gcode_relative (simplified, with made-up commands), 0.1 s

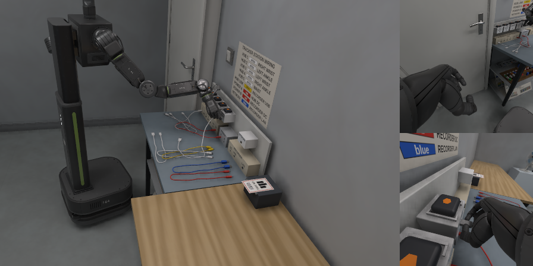R 540 -615 126, 46 -21 -86, -42 -91 -1, 1, tips 13 30 90, 15 50 93, 6 38 52, -9 36 47, -19 35 42. L 270 316 181, -13 -51 -85, -97 26 0, 15, tips 14 -20 90, 14 -58 91, 6 -37 62, -8 -34 56, -18 -33 50. Base. Camera -400 -1719 843, 52 70 -49, 83 -54 10

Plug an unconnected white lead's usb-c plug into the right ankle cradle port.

T1 G91 G1 X0.0 Y0.0 Z0.0 A0.0 B0.0 C0.0 S0.0
T1 M100 (thumb) 1.0 -1.1 0.7
T1 M100 (index) 0.6 -0.3 -1.7
